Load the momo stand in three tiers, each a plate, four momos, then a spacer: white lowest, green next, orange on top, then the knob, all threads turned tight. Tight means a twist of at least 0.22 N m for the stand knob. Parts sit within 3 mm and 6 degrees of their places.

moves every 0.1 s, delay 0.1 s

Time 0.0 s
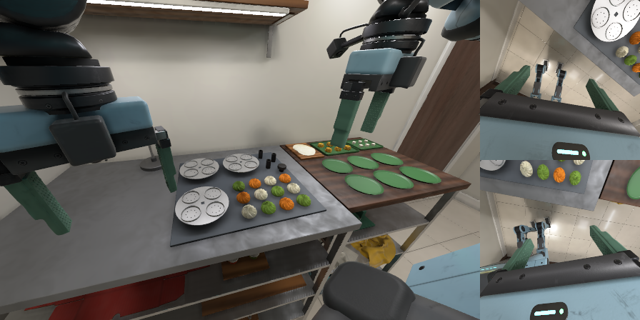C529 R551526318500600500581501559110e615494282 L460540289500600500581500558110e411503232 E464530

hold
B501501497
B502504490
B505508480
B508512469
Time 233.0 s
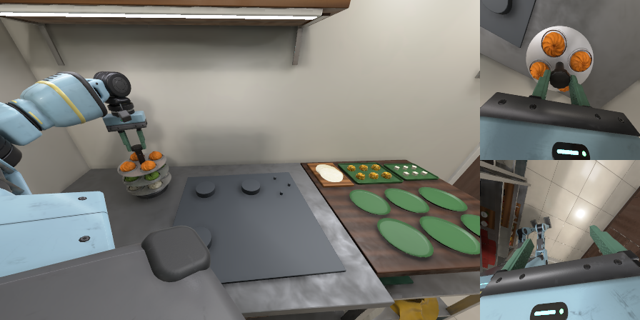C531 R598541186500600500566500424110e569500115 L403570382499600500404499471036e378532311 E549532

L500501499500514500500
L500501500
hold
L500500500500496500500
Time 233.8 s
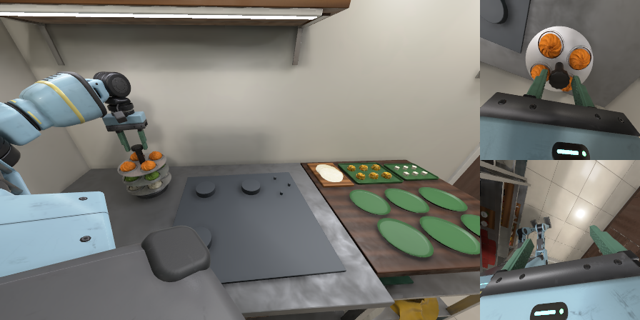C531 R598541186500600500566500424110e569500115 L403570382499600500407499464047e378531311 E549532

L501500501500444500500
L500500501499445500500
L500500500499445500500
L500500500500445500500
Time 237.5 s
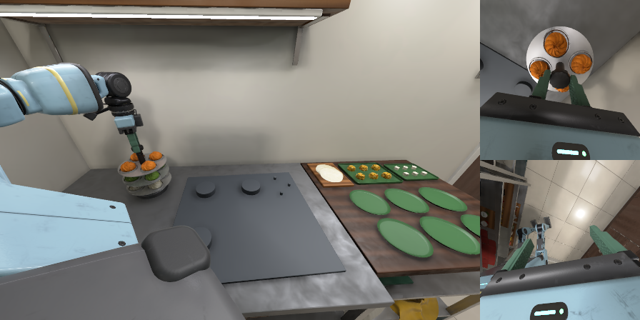C531 R598541186500600500566500424110e569500115 L403570382499600500464500593036e381518308 E549532

L500501500500558500500
L500501500500559500500
L500501500500559500500
L500501500500558500500
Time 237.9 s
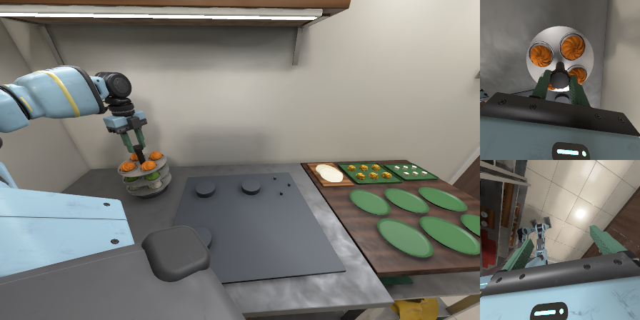C531 R598541186500600500566500424110e569500115 L403570382499600500548500588036e380522309 E549532

L500501500499558500500
L500501499499558500500
L500501499500558500500
L500501499500558500500
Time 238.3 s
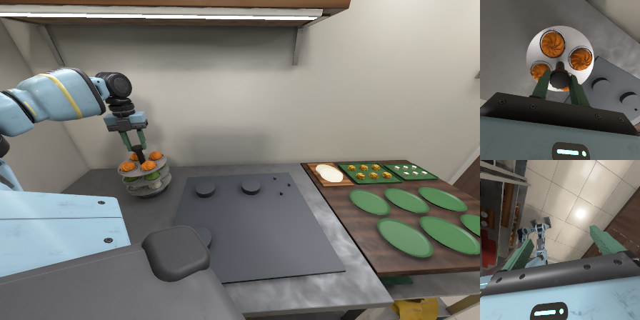C531 R598541186500600500566500424110e569500115 L403570382499600500598501519036e379525310 E549532

L500501499499559500500e499509502
L500501499499558500500
L500501499500559500500
L500501499500559500500
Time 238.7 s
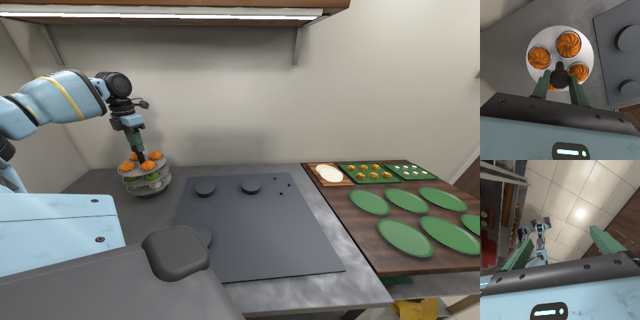C531 R598541186500600500566500424110e569500115 L403570382499600500578501438036e379528310 E549532

L499501499500559500500
L499501499500558500500
L499501499500558500500
L499501499500558500500
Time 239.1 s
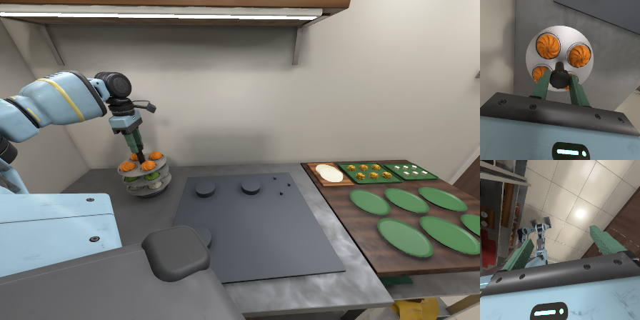C531 R598541186500600500566500424110e569500115 L403570382500600500502500400036e378529311 E549532

L499501499500559500500
L499501499500559500500e499506501
L499501499500558500500
L499501499500556500500
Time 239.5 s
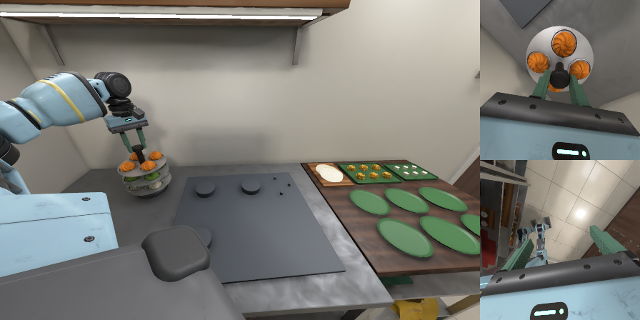C531 R598541186500600500566500424110e569500115 L403570382500600500425500434036e378531311 E549532

L499501499500544500500
L499501500500528500511
L499501500500513500500
L500500500500504500500
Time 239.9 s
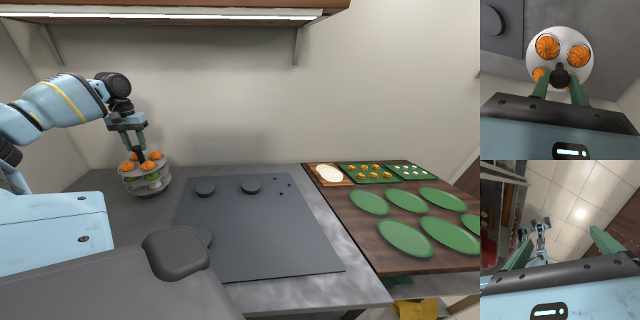C531 R598541186500600500566500424110e569500115 L403570382499600500400499493044e378532311 E549532

L500500500
L500500500500496500500
L500500500500477500500
L500499500500456500500
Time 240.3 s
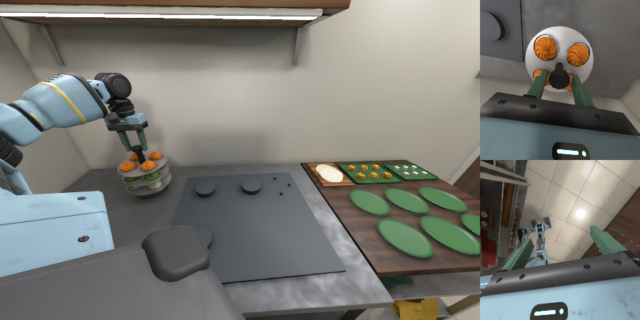C531 R598541186500600500566500424110e569500115 L403570382499600499400499495047e378532311 E549532

L501499500500446500500e500500500
L501499500500445500500
L501500501500445500500
L500500501500444501500
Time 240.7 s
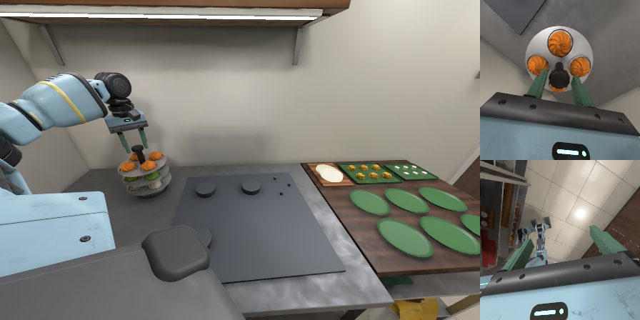C531 R598541186500600500566500424110e569500115 L403570382500600500429499430047e378532311 E549532

L500500500500444501500
L500500500500445500500
L500500500500445500500e500499499
L500500501500445500500
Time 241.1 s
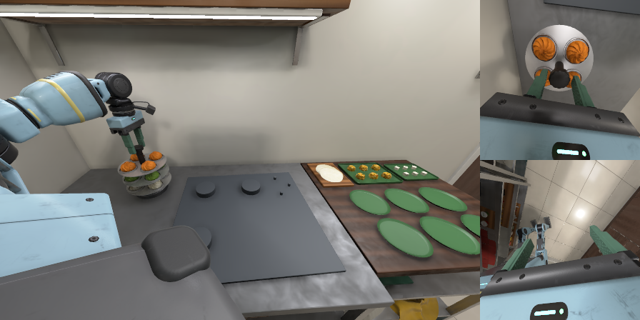C531 R598541186500600500566500424110e569500115 L403570382499600500504500400047e379529311 E549532

L500500501500445500500
L499500500500444500500
L499500500500444500500
L500500500500444500500
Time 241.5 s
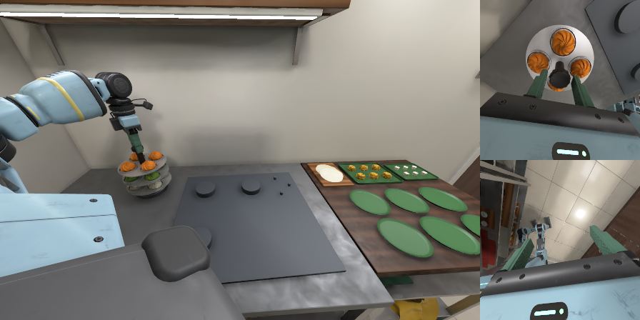C531 R598541186500600500566500425110e569500115 L403570382499600500576501436047e379528310 E549532

L500500500500445500500
L499500500500445500500e500497499
L499500500500444500500
L500500500500444500500
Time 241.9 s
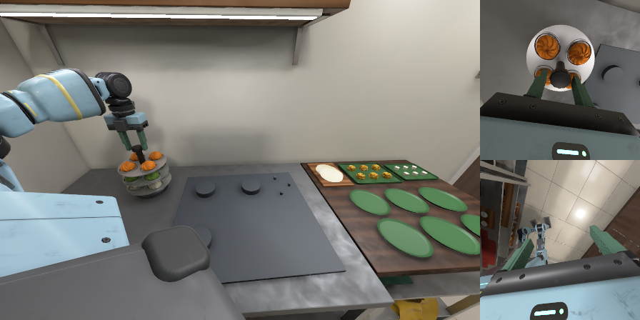C531 R598541186500600500566500424110e569500115 L403570382499600500599501513047e379526310 E549532

L500500500500444500500
L500500500500445500500
L500500500500445500500
L500500499500445500500e501495498
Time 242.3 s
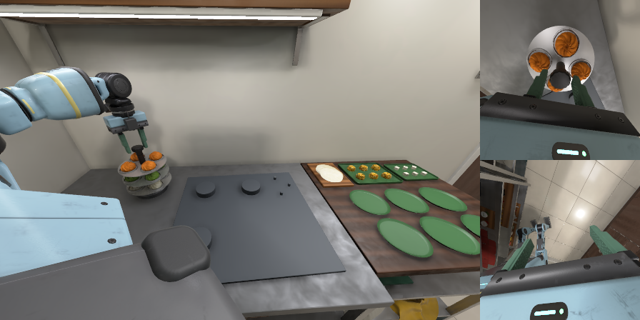C531 R598541186500600500566500424110e569500115 L403570382499600500557501582047e380523309 E549532

L500500499500444500500
L500500499500444500500
L500499500500445501500
L500500500500448500500
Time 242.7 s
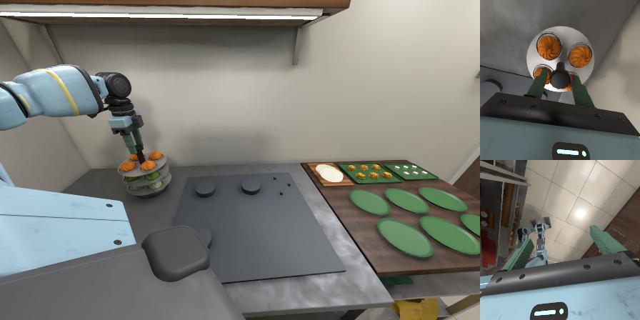C531 R598541186500600500566500425110e569500115 L403570382499600499478500597047e381519308 E549532

L500500500500467500500
hold
hold
hold
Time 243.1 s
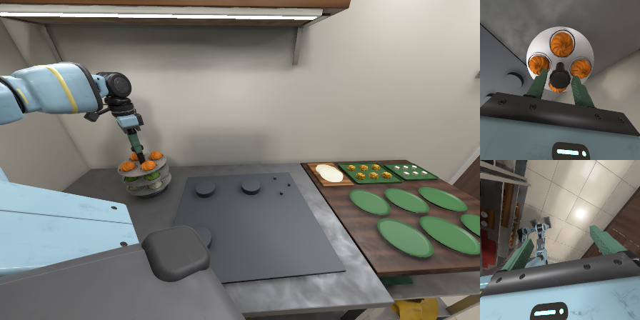C531 R598541186500600500566500424110e569500115 L403570382499600499434500575047e382516308 E549532

L500500500500500500460
L500500500500500500460
L500500500500500500460
L500500500500500500490
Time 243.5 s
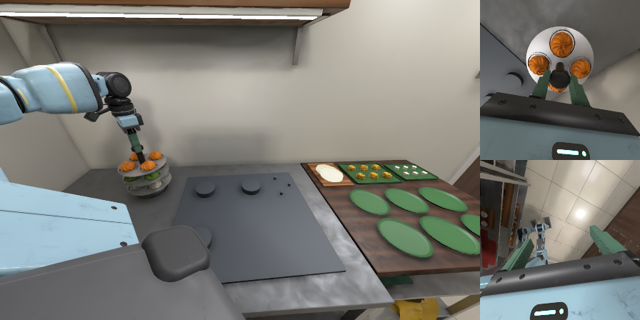C531 R598541186500600500566500424110e569500115 L403570382499600499434500575036e382516308 E549532

L500501500500513500490
L500501500500536500490
L500501500500553500500
L500501500500558500500
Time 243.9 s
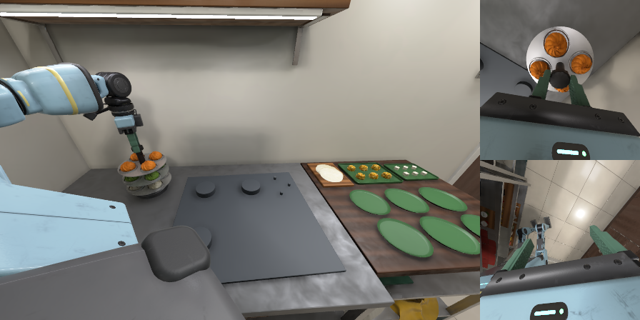C531 R598541186500600500566500424110e569500115 L403570382499600499463500593036e381518308 E549532

L500502500500559500500
L500502500500559500500
L500502500500559499500
L500502500500558499500
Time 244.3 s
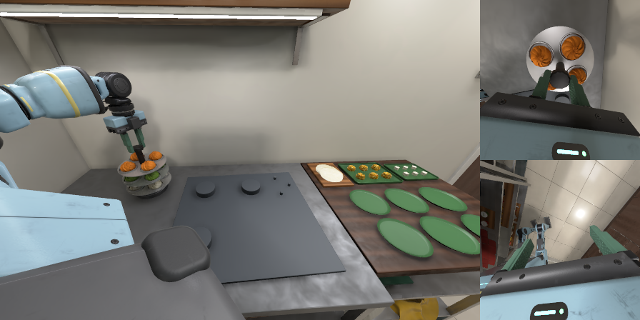C531 R598541186500600500566500424110e569500115 L403570382499600500548501588036e380522309 E549532

L500502499500558500500
L500502499500559500500
L500502499500559500500
L500502499499559500500
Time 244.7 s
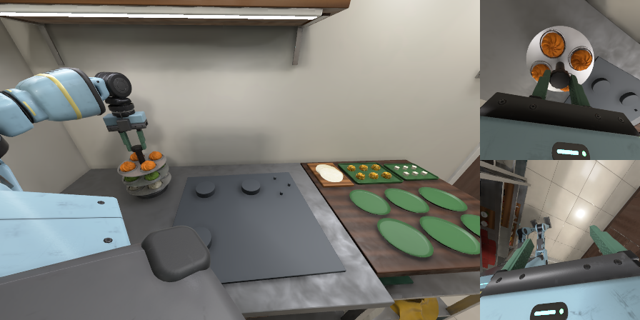C531 R598541186500600500566500424110e569500115 L403570382499600500598501520036e379525310 E549532

L500502499499559500500e498510501
L500502499499558500500
L500502498499558500500
L499502498500559500500
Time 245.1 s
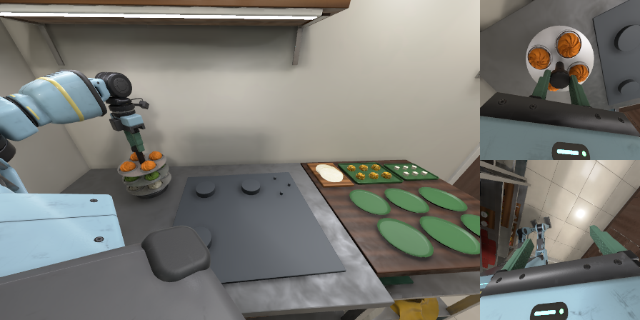C531 R598541186500600500566501425110e569500115 L403570382499600500578501438036e379528310 E549532

L499502498499559500500
L499502498499558500500
L499502498500558500500
L499502499500558500500
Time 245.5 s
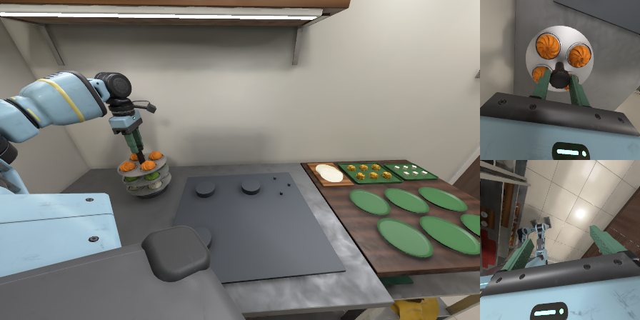C531 R598541186500600500566501424110e569500115 L403570382500600500502500400036e378529311 E549532

L499502499500558501500
L499502499500558501500
L498502499500559500500e499506501
L498502499500559500500
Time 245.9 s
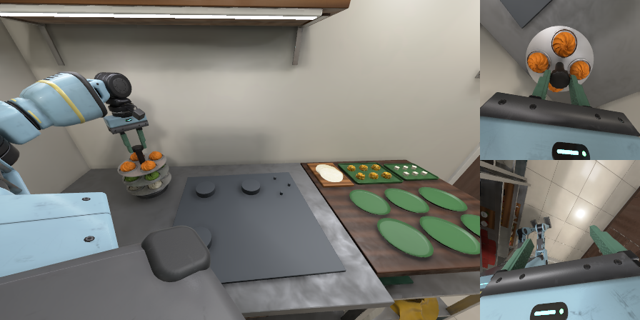C531 R598541186500600500566500424110e569500115 L403570382499600500425500434036e378531311 E549532

L499502499500550500500
L499502499500535500500
L499502499500520500511
L499502499499508500500
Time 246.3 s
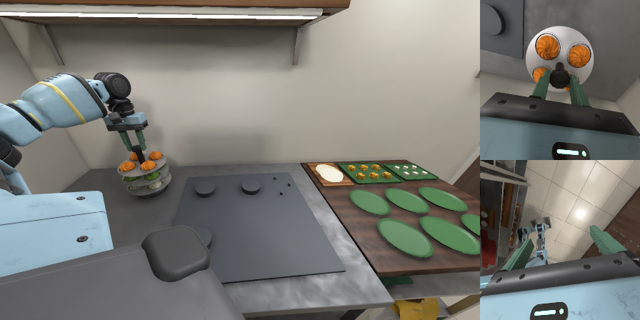C531 R598541186500600500566500424110e569500115 L403570382499600500400499493036e378532311 E549532

L499502500499502500500
hold
L500499500500487500500
L501499500500464500500
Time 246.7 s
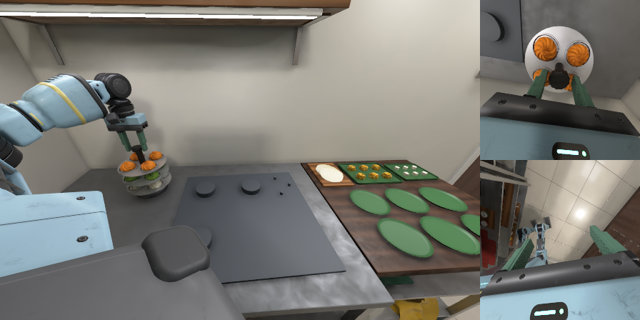C531 R598541186500600500566500424110e569500115 L403571382499600499400499495047e378532311 E549532

L500499500500447501500
L500499500500442501500e500499500
L500500500500441500500
L501500500500442500500
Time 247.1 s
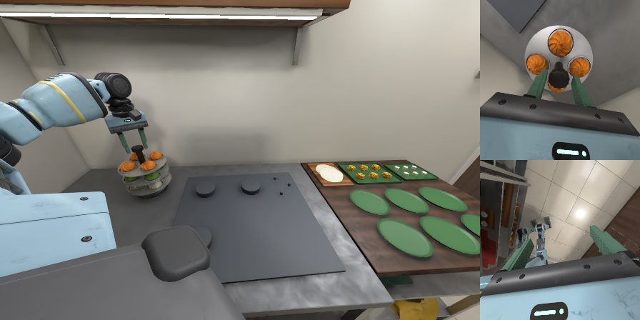C531 R598541186500600500566500424110e569500115 L403570382499600500432499427047e378532311 E549532

L500500500500442500500
L500500501500442500500
L500500501500442500500e501498500
L500500501500442501500
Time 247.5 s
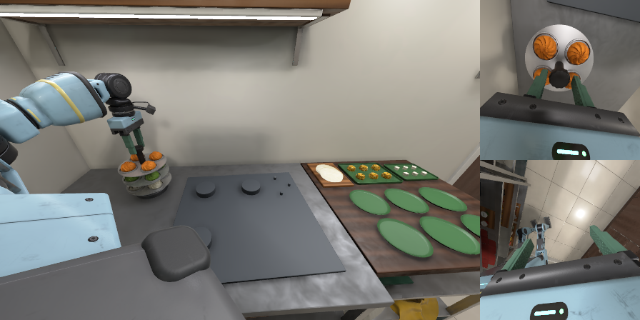C531 R598541186500600500566500424110e569500115 L403571382499600500512500401047e378530311 E549532

L500500500500442501500
L500500500500441500500
L500500500500442500500
L499500501500442500500e500497499
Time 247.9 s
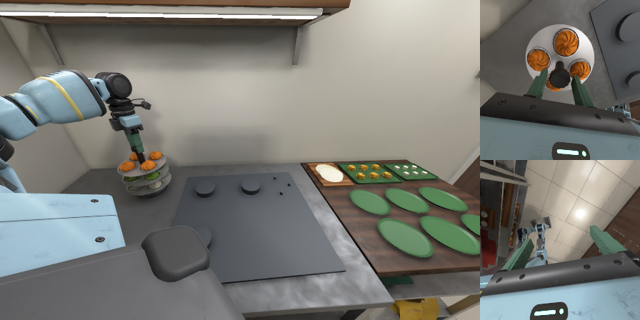C531 R598540186500600500566500425110e569500115 L403570382499600500584501445047e379527310 E549532

L499500500500442500500
L500500500500442500500
L500500500500442500500
L500500500500442500500
